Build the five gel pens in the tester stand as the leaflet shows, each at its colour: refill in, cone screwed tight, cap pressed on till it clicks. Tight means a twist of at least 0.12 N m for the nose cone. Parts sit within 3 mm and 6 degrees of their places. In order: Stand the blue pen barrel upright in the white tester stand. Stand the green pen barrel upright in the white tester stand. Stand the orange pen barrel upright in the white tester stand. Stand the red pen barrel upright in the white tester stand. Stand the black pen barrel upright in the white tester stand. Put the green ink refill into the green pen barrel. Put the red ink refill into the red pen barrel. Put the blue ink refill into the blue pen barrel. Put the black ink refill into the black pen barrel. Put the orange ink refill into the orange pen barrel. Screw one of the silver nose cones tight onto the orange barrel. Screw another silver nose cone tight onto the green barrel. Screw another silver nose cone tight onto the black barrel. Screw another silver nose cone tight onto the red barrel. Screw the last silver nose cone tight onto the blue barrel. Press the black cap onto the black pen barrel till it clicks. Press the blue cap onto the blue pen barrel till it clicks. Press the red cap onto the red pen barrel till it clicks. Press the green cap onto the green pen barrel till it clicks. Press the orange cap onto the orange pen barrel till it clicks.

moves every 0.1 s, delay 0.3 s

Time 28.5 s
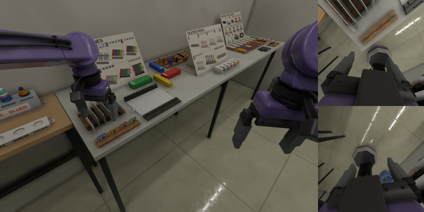C538 R558567306500600500599500488094e607516238 L451583346500600500599500487094e422508270 E508538

hold
R500498500 L500498500
R500494500e500494500 L500494500e500494500
R500488500e500488500 L500488500e500487500
R500481500e500480500 L500481500e500480500
R500476499e500477500 L500476499e500477500
R500470499e498474499 L500470500e500475499
R500470500e498474499 L500470500e500475499
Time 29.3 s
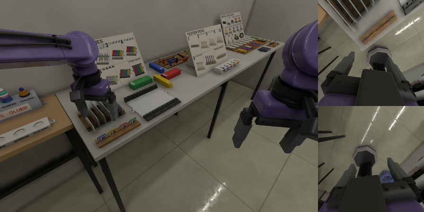C538 R558567306500600500599500488094e607516237 L451582346500600500599500487094e422508270 E508539

R500473500e499475500 L500473500e500475499
R500476500e500475500 L500475500e500475500
R500476500e500475500 L500476500e500475500
R500475500e500475500 L500475500e500475500
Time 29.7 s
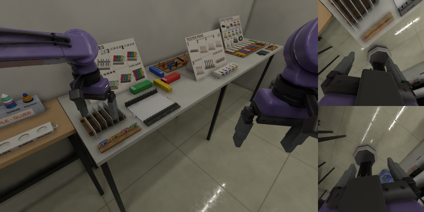C538 R558566306500600500599500488094e606516237 L451581346500600500599500487094e422508269 E508538

R500474500e500475500 L500475500e500475500
R500474500e500475500 L500474500e500475500
R500475500e500475500 L500475500e500475500
R500476500e500475500 L500476500e500475500
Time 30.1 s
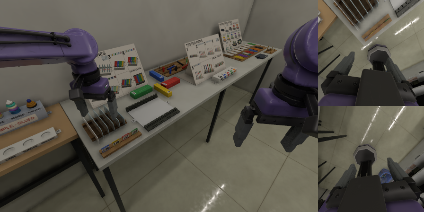C538 R558566306500600500599500488094e606516237 L451581346500600500599500487094e422508269 E508538

R500476500e500475500 L500476500e500475500
R500476500e500475500 L500476500e500475500
R500476500e500476500 L500476500e500475500
R500476500e500476500 L500476500e500475500
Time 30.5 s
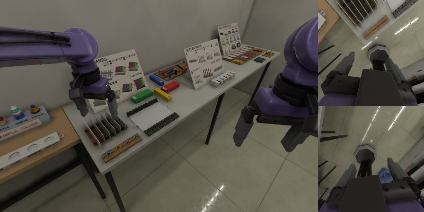C538 R558566306500600500599500488094e606516237 L451581346500600500599500487094e422508269 E508538

R500476500e500476500 L500476499e500475500
R500477500e501476501 L500478499e500476500
R500482500e502478501 L500482500e499477501
R500489500e502485501 L500488500e499484502
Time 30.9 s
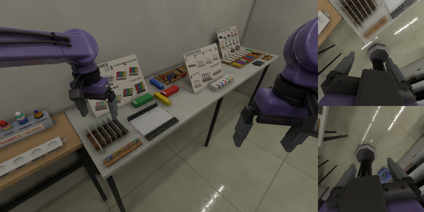C538 R558566306500600500599500488094e606516237 L451581346500600500599500487094e423508269 E508538

R500495500 Le500492501
hold
hold
hold
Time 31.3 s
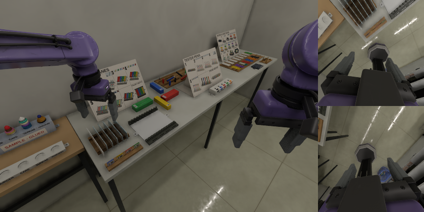C538 R558567306500600500599500488094e607516238 L451583346500600500599500487094e422508270 E508538

hold
B503500499
B508500496
B515500493
B522500490
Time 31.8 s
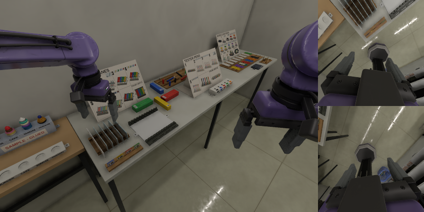C538 R558567306500600500599500488094e607516238 L451583346500600500599500487094e422508270 E508538

B529500487
B535499483
B541499481
B547499480
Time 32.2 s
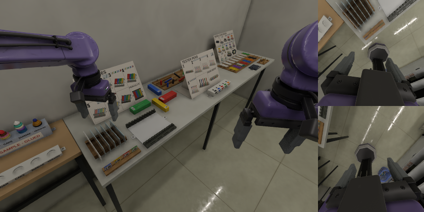C537 R558567306500600501599500488094e607516238 L451583346500600500599500487094e423508271 E508538

B552499478
B557499474
R501501501 L501501502 B561498473
B565498471
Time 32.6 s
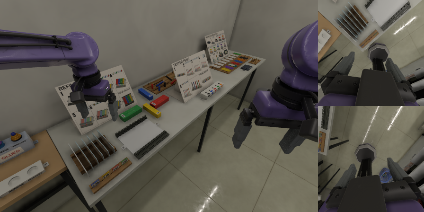C537 R558567306500600501599500488094e607516238 L451583346500600500599500487094e422508270 E508538

B568498470
B570498470
B572498468
B573498468
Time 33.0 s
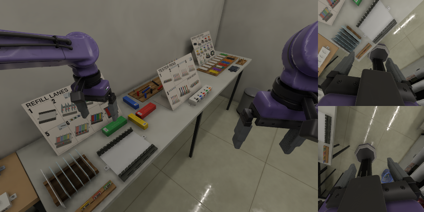C538 R558567306500600500599500488094e607516238 L451583346500600500599500487094e423508270 E508538

B573498467
B573498467
B572498468
B571498468
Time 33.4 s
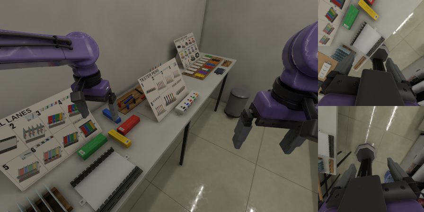C538 R558567306500600500599500488094e607516237 L451583346500600500599500487094e423508270 E508538

B568498469
B565498471
B562498473
B558498475
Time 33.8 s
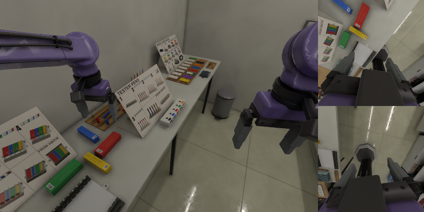C538 R558567306500600500599500488094e607516237 L451583346500600500599500487094e423508270 E508538

B553498477
B548499480
B543499483
R499499498 L499499498 B537499484
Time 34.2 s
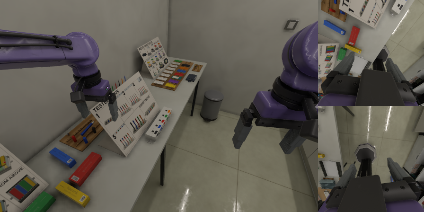C538 R558568306500600500599500488094e607516237 L451583346500600500599500487094e423508269 E508538

B530499486
B523499490
B517499494
B510499497
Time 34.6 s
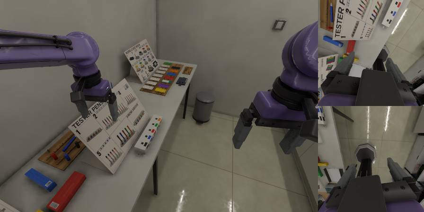C538 R558568306500600500599500488094e607516237 L451583346500600500599500487094e423508269 E508538

hold
hold
hold
L500499499
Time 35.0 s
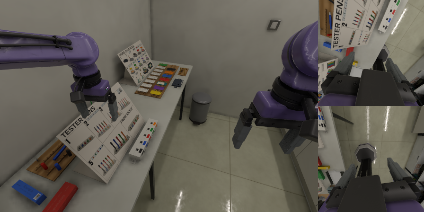C538 R558568306500600500599500488094e607516237 L451583346500600500599500487094e422508269 E508538

hold
hold
hold
hold
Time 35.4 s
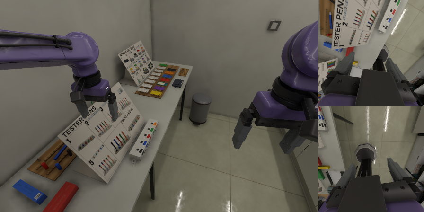C537 R558567306500600500599500488094e607516238 L451583346500600500599500487094e423508270 E508538

B500500500
B503500499
B511500498
B522500496
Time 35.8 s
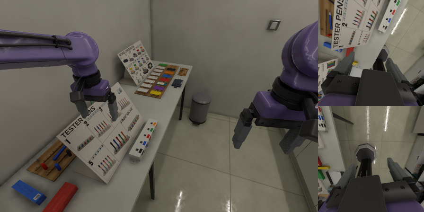C538 R558567306500600500599500488094e607516237 L451583346500600500599500487094e422508270 E508538

B533500497
B542500497
B550500494
B557500491
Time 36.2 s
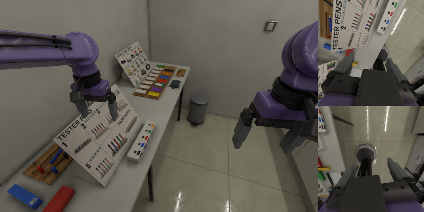C537 R558567306500600501599500488094e607516239 L451582347500600501599500487094e423508271 E508539

B562500489
B566500488
B568500486
B568500486
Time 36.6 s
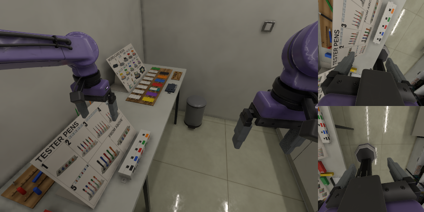C538 R558567306500600500599500488094e607516238 L451583346500600500599500487094e423508270 E508538

B566500485
B563500485
B559500486
B553500487
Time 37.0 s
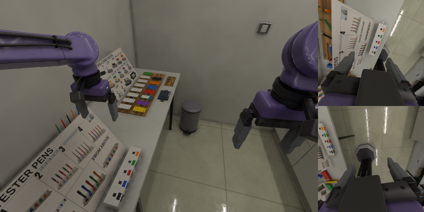C538 R558567306500600500599500488094e607516237 L451583346500600500599500487094e422508269 E508538

B545500489
B535500491
B525500494
B515500496
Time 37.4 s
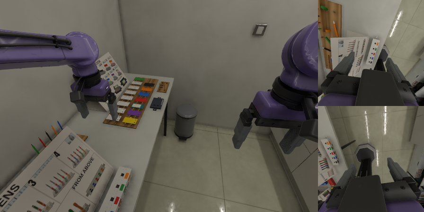C538 R558568306500600500599500488094e607516237 L451583346500600500599500487094e422508269 E508538

hold
hold
B500500500
E512507
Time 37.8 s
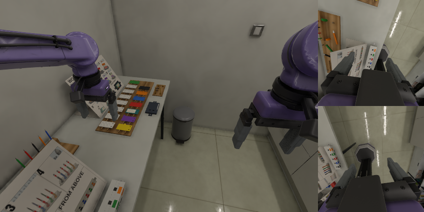C538 R558568306500600500599500488094e607516236 L451583346500600500599500487094e422508269 E508538

E539521
E570538
E592550
E594552
